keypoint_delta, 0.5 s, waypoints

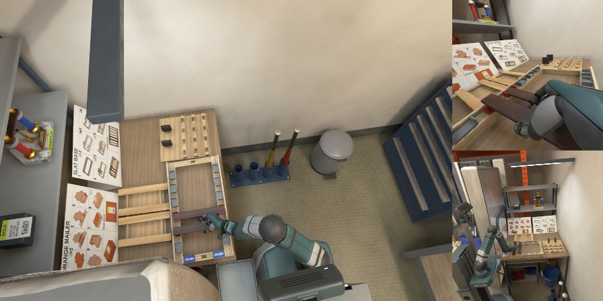R -176 1565 271, -71 65 -28, -37 -1 93, 20, tips 15 23 124, 15 71 125, 7 45 63. Base. Camera 1640, -3 91 40, 100 3 0

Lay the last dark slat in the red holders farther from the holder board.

R500508501495499513506499486t502518496i503481495m500500500
